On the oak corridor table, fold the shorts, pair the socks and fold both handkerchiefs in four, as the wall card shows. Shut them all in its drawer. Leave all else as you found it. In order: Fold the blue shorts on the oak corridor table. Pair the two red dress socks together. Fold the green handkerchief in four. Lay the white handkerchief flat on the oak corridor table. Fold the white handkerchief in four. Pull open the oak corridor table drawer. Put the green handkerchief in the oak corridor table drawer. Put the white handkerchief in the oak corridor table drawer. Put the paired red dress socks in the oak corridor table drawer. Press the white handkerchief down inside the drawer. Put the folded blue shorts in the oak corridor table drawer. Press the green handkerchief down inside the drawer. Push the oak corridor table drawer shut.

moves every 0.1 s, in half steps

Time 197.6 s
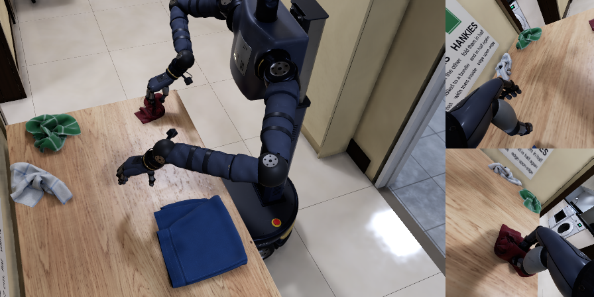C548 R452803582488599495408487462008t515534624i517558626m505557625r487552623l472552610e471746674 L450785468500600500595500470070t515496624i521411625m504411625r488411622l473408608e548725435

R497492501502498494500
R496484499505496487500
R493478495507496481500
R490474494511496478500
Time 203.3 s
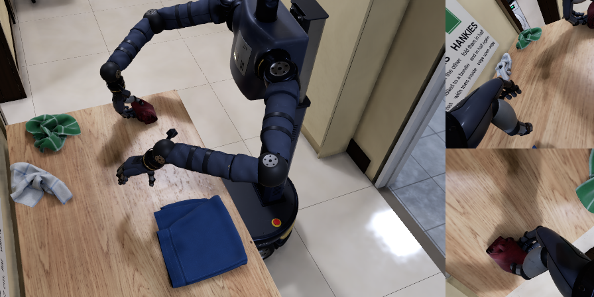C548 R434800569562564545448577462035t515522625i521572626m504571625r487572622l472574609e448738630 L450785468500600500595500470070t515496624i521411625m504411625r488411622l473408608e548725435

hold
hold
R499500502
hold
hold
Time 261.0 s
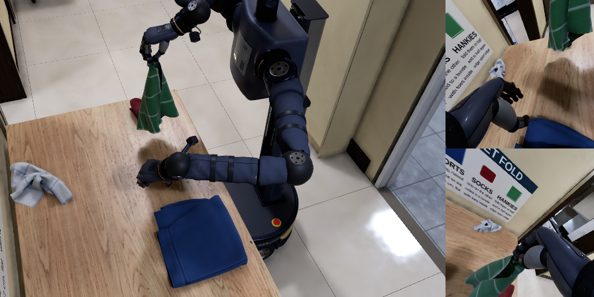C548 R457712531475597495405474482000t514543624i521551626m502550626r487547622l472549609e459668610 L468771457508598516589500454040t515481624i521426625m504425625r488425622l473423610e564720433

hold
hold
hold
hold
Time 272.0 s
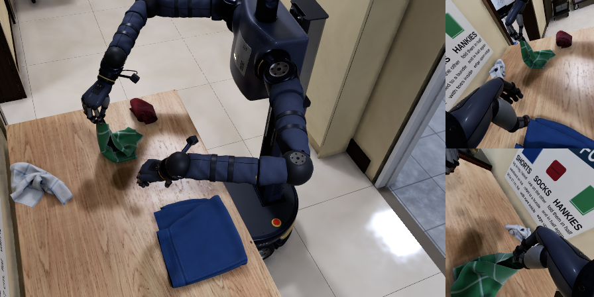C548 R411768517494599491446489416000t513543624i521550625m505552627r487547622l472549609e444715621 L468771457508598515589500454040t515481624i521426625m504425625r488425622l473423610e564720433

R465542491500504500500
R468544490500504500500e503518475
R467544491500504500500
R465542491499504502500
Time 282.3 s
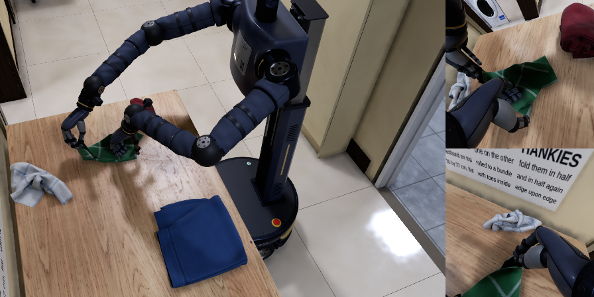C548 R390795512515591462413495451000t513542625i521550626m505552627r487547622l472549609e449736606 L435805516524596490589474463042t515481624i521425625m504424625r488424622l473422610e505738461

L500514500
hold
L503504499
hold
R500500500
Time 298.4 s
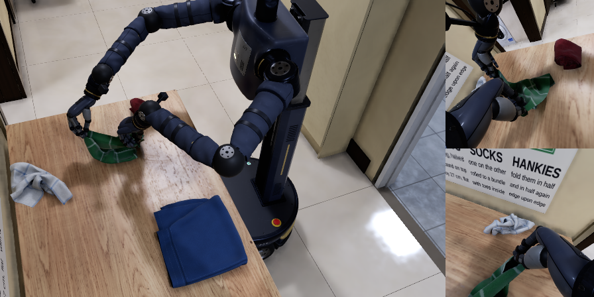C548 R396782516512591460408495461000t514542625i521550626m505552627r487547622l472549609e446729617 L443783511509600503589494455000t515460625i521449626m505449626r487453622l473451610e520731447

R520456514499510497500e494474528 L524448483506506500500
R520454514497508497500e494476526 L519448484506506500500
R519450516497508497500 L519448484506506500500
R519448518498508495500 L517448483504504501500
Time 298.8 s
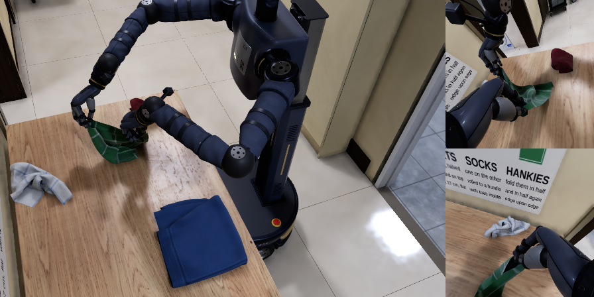C548 R400772519511590457405496468000t514542625i521550626m505552627r487547622l472549609e445723623 L447771508508599507587497451000t515460625i521449626m505449626r487453622l473451610e526726442

R518448520500510496500 L517448485504504501500
R519444518500510496500 L515446484504506500500
R519444518498508495500 L515446484504506500500
R519444518497508497500 L513444484504504501500
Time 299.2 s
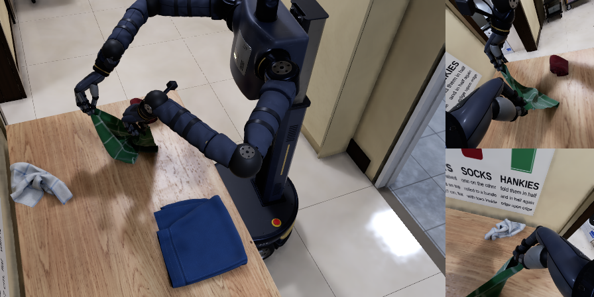C548 R404760523511589455403499475000t514542625i521550626m505552627r487547622l472549609e444718628 L450760504508599510585499448000t515460625i521449626m505449626r487453622l473451610e530722440

R521446519497508497500e499468519 L512446485504504500500
R521444519497508497500 L510446487504504500500e508476495
R519446518499508497500 L509446488e506474496
R519448516499508497500 L509446488503500499500e508476495
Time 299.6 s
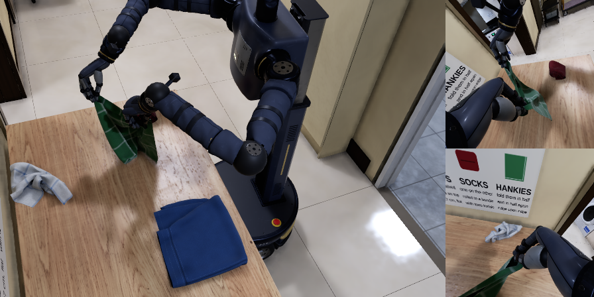C548 R408748526509588453402500481000t514542625i521550626m505552627r487547622l472549609e445712633 L452748502508599512584500446000t514460625i521449626m505449626r487453622l473451610e533718438

R522448515498506499500 L508446490
R520446514498506499500 L506448490503500497500
R518450514498506499500 L505452491
R516458513498504499500 L505458493
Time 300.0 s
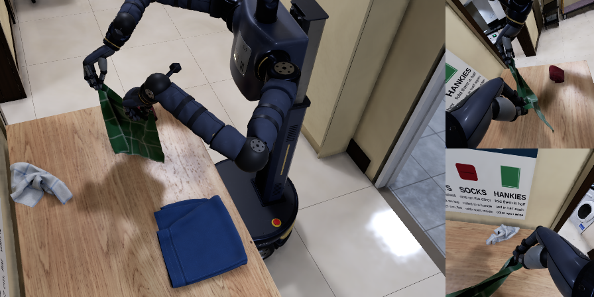C548 R412738529507587451401500485000t514542625i521550626m505552627r487547622l472549609e445707636 L454738500509599514584500446000t514460625i521450626m505448626r487453622l473451610e533714438

R512470509498504499500 L504468495501500498500
R509478505 L501478496
R503488503 L501490498
L500496500
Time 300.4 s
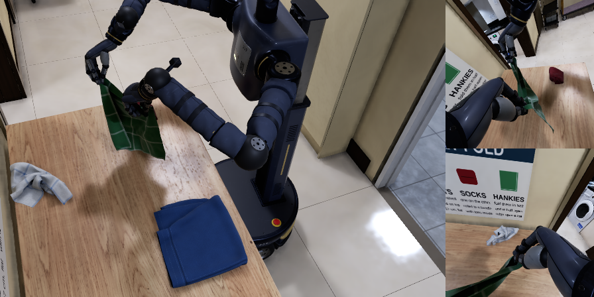C548 R414734530507587450401500487000t514542625i521550626m505552627r487547622l472549609e446705637 L454734499510598514584500446000t514460625i521450626m505448626r487453622l473451610e533712438

R500500500
hold
hold
hold
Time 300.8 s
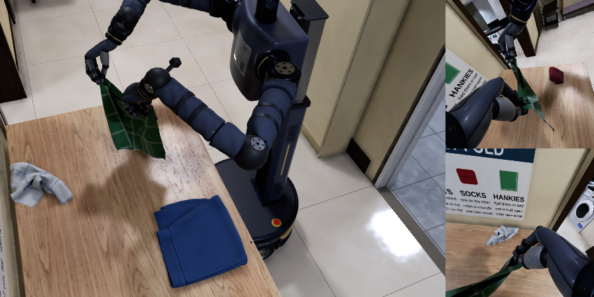C548 R414734530507587450401500487000t514542625i521550626m505552627r487547622l472549609e446705637 L454734499510598514584500446000t514460625i521450626m505448626r487453622l473451610e533712438

hold
hold
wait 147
R498500499500506500500e500490496 L494500493
R495502496500512500500 L484502485
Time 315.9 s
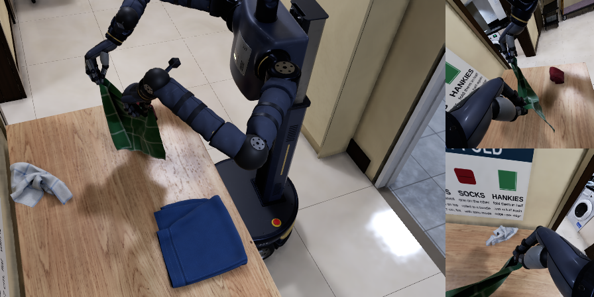C548 R413734530506587450401501490000t514542625i521550626m505552627r487547622l472549609e446705637 L453733498510598514584500446000t514460625i521450626m505448626r487453622l473451610e533712438

R493502491502518501500 L476504478
R489506489503522499500 L473506475
R487504489503522499500 L472504474
R489504489503522499500 L469504475
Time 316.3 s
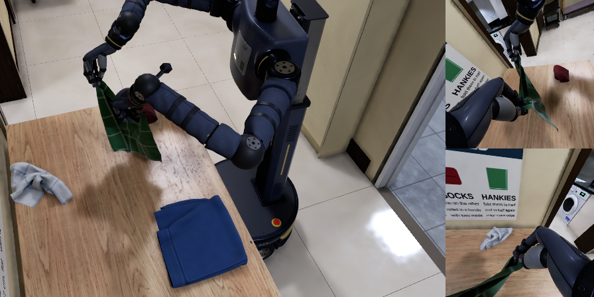C548 R411735528499587451400501505000t514542625i521550626m505552627r487547622l472549609e445703631 L447735493510598515584500446000t514460625i521450626m505448626r487453622l473451610e530713439

R490504492504524501500 L470504473
R490504492504524501500 L472504474
R491504490503522499500 L472504474
R489504489503522499500 L472504474
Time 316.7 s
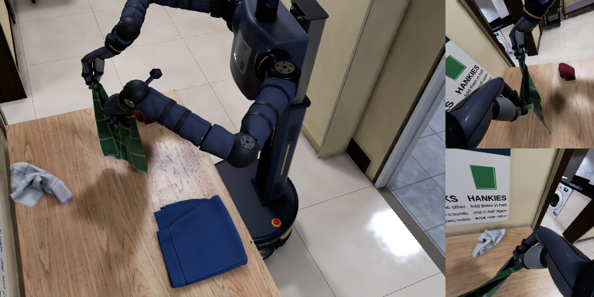C548 R408736526491588454402501521000t514542625i521550626m505552627r487547622l472549609e445702624 L441736487510598515584500446000t514460625i521450626m505448626r487453622l473451610e527713441

R489506489503524499500 L470504473
R489506489503524499500 L470504473
R489504489502524501500e504490461 L472506474
R491504490502522501500 L472506474
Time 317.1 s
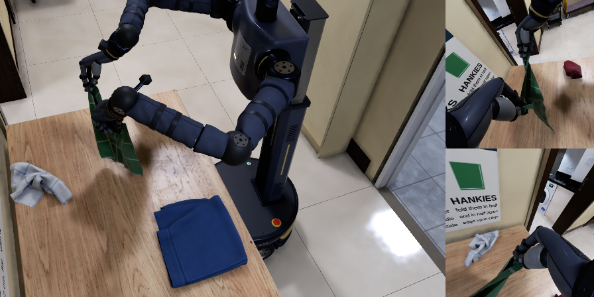C548 R406737524483589458408501538000t514542625i521550626m505552627r487547622l472549609e445701616 L434737481510598515584500446000t514460625i521450626m505448626r487453622l473451610e522714443

R490504492503522499500 L472504474
R488504491503524499500 L472504474499500502500
R489504489504524500500 L470504473
R489504489504522501500 L472504474
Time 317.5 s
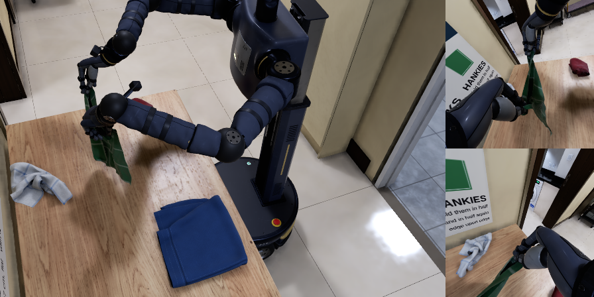C548 R403738522477590463415500553000t514542625i521550626m505552627r487547622l472549609e446701607 L428738476509598515584500446000t514460625i521450626m505448626r487453622l473451610e518714445

R491504490502520501500 L475502477e480492512
R492504493503518499500 L478502481e483492511
R494502493501514498500 L482502485e486496509
R497500497500510500500 L489502489e489498506
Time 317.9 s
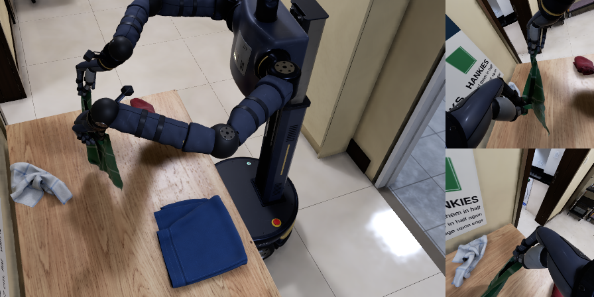C548 R401739520474591467422500563000t514542625i521550626m505552627r487547622l472549609e448701600 L423739472509598515584500446000t514460625i521450626m505448626r487453622l473451610e514713448

R498500499 L494500493e495500502
Le497500501
hold
hold
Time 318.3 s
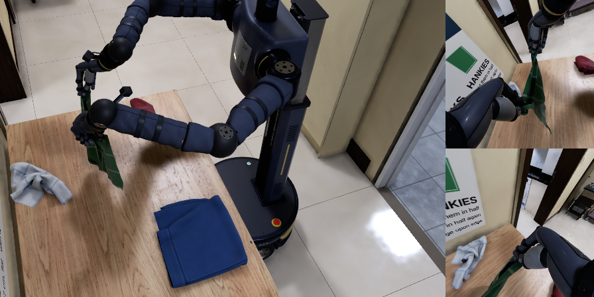C548 R401739520473591467423500564000t514542625i521550626m505552627r487547622l472549609e448701599 L423739471509599514584500446000t514460625i521450626m505448626r487453622l473451610e513713449

hold
hold
hold
hold
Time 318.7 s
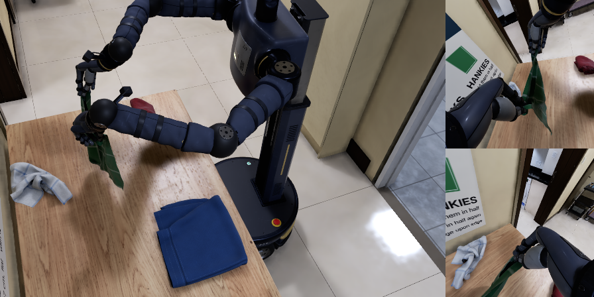C548 R401739520473591467423500564000t514542625i521550626m505552627r487547622l472549609e448701599 L423739471509599514584500446000t514460625i521450626m505448626r487453622l473451610e513713449

R503512503503496499500 L503512499
R506526507503490497500 L505526498
R509540510503486497500 L508540497
R511546511506484496500 L510546497
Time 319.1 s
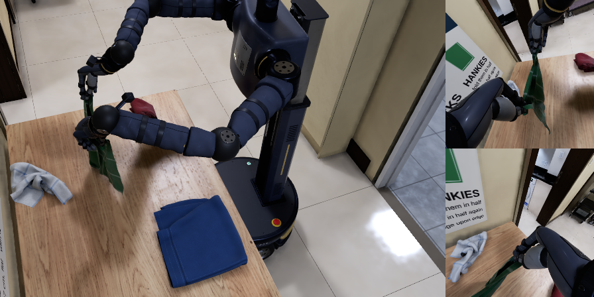C548 R403745522477592468418500558000t514542625i521550626m505552627r487547622l472549609e447703601 L424745471509599514584500446000t514460625i521450626m505448626r487453622l473451610e515715448

R515546512505486498500e493512523 L513548501
R521542512503490499500e493514523 L516544504502500501500
R527540515501492498500e493516523 L523540507501500503500
R529540513501494498500 L529538509501498503500
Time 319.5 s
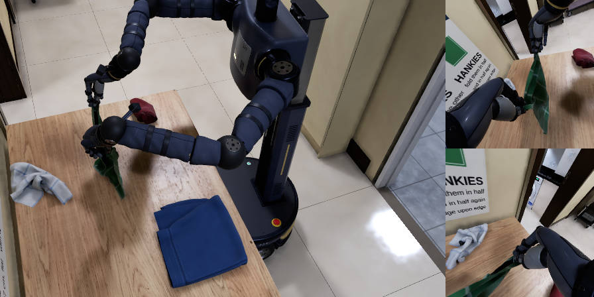C548 R407754524481593468414500551000t514542625i521550626m505552627r487547622l472549609e446707606 L428754472508599515584501446000t514460625i521450626m505448626r487453622l473451610e519721445

R533538515500494500500 L534538511501498503500e545516479
R536536518500494500500 L537538515
R536536518500494500500 L541536516501500503500
R536536518500494500500 L543536517503500503500
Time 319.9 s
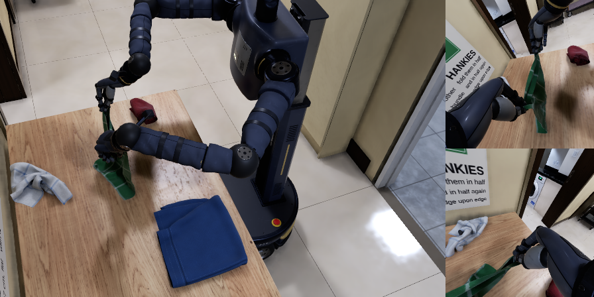C548 R415762527482593467412500547000t514542625i521550626m505552627r487547622l472549609e445711611 L436762476506599516584504447000t514460625i521450626m505448626r487453622l473451610e528724441

R538536517500492500500 L542536514
R538534517500492500500 L542536514502498501500
R537536516503494499500 L540536513
R535536516503496499500e500512506 L540536513501500503500
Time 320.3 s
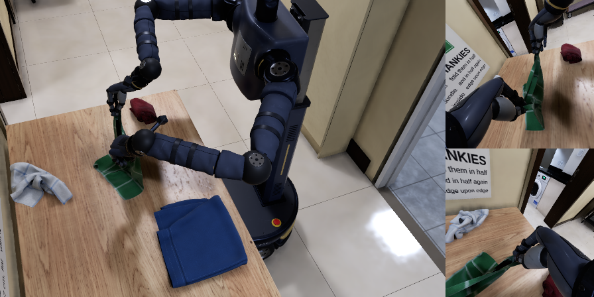C548 R423770530484593467410500543000t514542625i521550626m505552627r487547622l472549609e444715614 L444770479505598517585505447000t514460625i521450626m505448626r487453622l473451610e537727438

R535536516503498499500 L538536513
R535536516503498499500 L538536513499500502500
R536536518503496497500 L537536515499500502500
R536534518505496498500 L537536515499498502500
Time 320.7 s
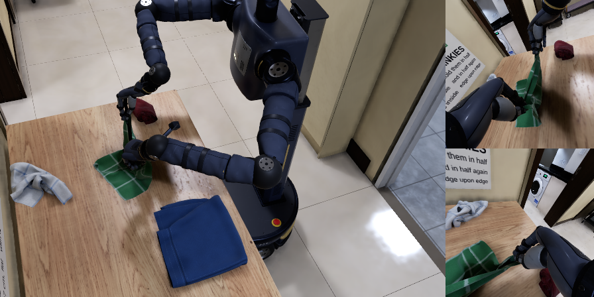C548 R431778534486594468409500541000t514542625i521550626m505552627r487547622l472549609e445719616 L452777482503598517585507447000t514460625i521450626m505448626r487453622l473451610e545729436

R534534518 L537534516499500502500
R535534516503498499500e501516503 L537534515499500504500
R537534516503498497500e501514503 L538536513
R537534516505498498500e501512498 L538536513
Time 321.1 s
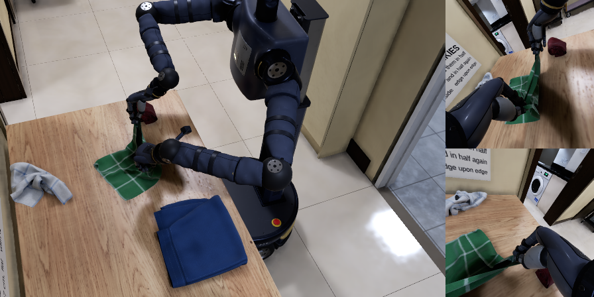C548 R439785537487595470408500540000t514543624i522550626m505552627r487547622l472549609e445722616 L460785486501599517585508447000t514460625i521450626m505448626r487453622l473451610e552730436

R537534516505496498500 L540534513499500502500e529496496
R537534515505496498500 L538534513e529494496
R537534516507496498500 L538534513497498501500
R537534516507494498500 L539536515497500501500
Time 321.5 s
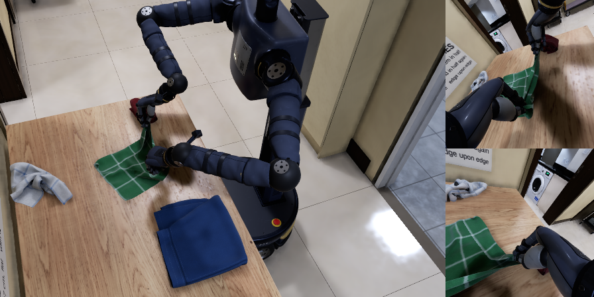C548 R447792540489596474407500537000t514543624i522550626m505552627r487547622l472549609e445726615 L468792489500599516585509447000t514460625i521450626m505448626r487453622l473451610e557730435

R537534516508494497500 L539534515497500503500
R537534516508494497500 L537534515
R537532515510494497500 L540534513496500500500
R537532516510494497500 L540534513496500500500
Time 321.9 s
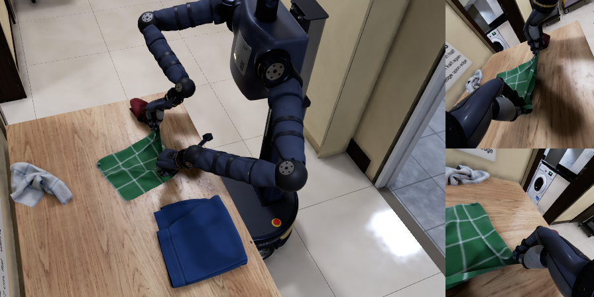C548 R455800543492597479406500533000t514543624i522550626m505552627r487547622l472549609e447731613 L476799492498599514584509447000t514460625i521450626m505448626r487453622l473451610e562730435

R534530513508494497500 L534530511
R529526513508496497500e504512489 L531526510497500501500
R522518511 L524520505
R514512508504498500500 L517514505
